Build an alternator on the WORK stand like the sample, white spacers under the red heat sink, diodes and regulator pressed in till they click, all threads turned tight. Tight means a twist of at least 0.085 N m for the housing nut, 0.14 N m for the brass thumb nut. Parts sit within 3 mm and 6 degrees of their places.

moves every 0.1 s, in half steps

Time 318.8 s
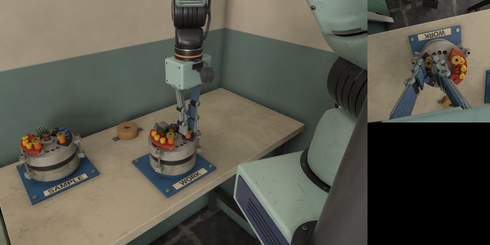C531 R503591400501600500420501440019e514461336

R500500500500592500500
R501500498500554500500
R500500500501520498500
hold
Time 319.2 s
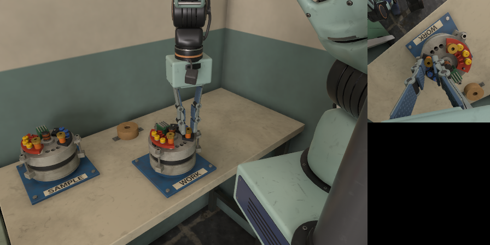C531 R503591400501600500405501469019e510464333

hold
R500500500500520500500e484514488
R500500500500536500510e466530474
R500500500500528500507
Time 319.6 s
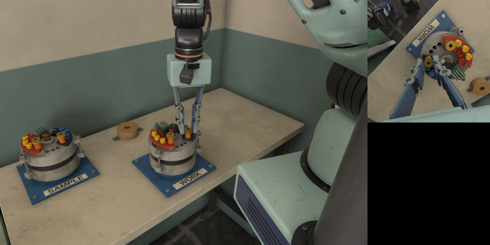C531 R503591400501600500401501484026e506467330

R500500500500512500500
hold
hold
hold
hold
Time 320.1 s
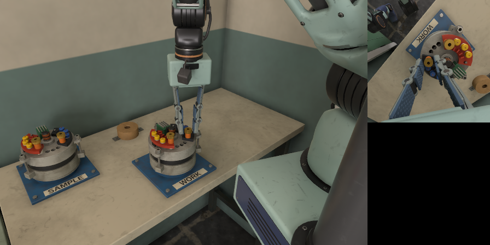C531 R503591400501600500401501487026e505468329

R500484500e493508481
R497464501500496500500e494508468
R481438507500480500500e510494473
R464418516500460500540e525478487
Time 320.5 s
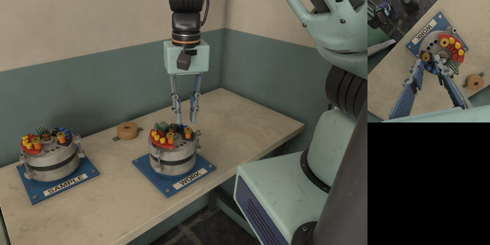C531 R501581401501600501403501477026e506468325

R449414525500440500540e528472504
R440422529501430498540e524476518
R449442525499442497538e518484521
R466464517500460500500e511492516
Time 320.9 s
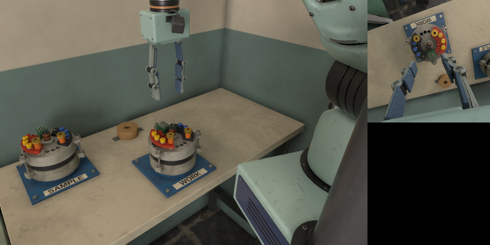C531 R489566406502600501422502438065e511463327

R485484509499480502500
R496494502
hold
hold
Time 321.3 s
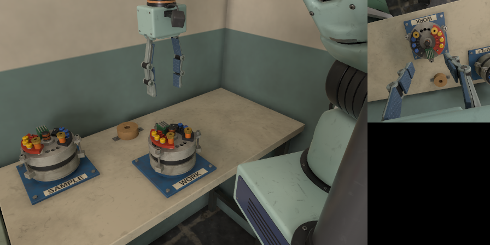C531 R488565407501600500425501433070e511463328

hold
hold
hold
hold
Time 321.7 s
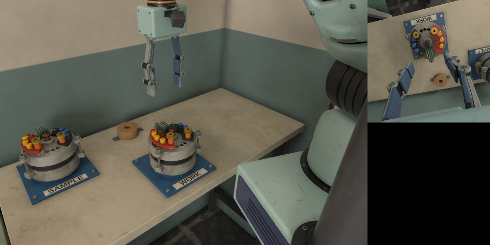C531 R488565407501600500425501433071e511463328

hold
hold
hold
hold
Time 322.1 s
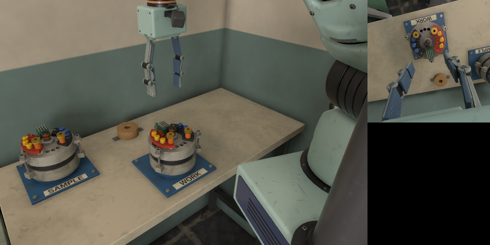C531 R488565407501600500425501433071e512463328

done
